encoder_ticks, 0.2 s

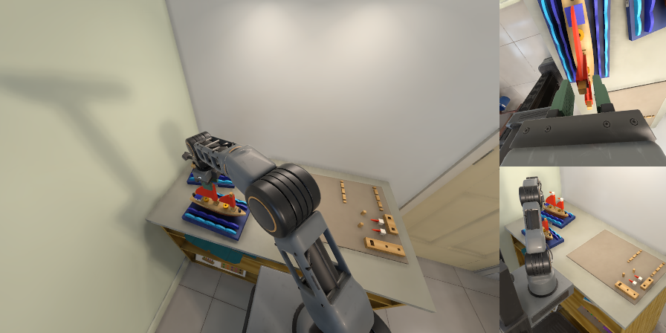R joints -55 38 73 0 69 -30, 374 451 1041, 1 0 -100, 100 -8 1, 33. Torso joints 526. Base. Camera 18 189 1556, 67 19 -71, 27 -96 0
1420,2479,2877,2046,2832,1704,33,526,0,0,2048

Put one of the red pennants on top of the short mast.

1441,2434,2900,2050,2858,1674,36,526,0,0,2048
